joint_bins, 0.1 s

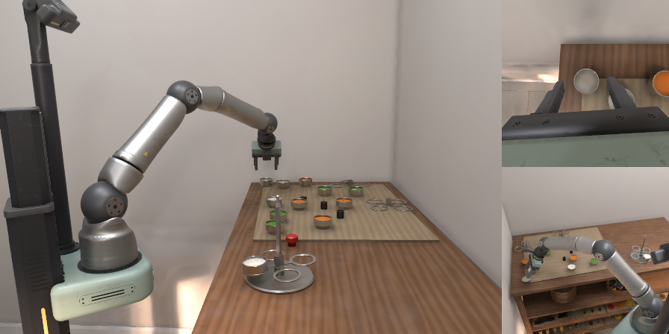R joints -21 41 -5 72 39 48 112, 690 301 93, 25 51 -82, 90 -44 0, 68. Torso joints 387. Base. Camera -73 -1094 406, 44 88 -19, 89 -45 -3

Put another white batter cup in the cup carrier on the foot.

128 128 128 127 128 128 128 157 128 128 128 128
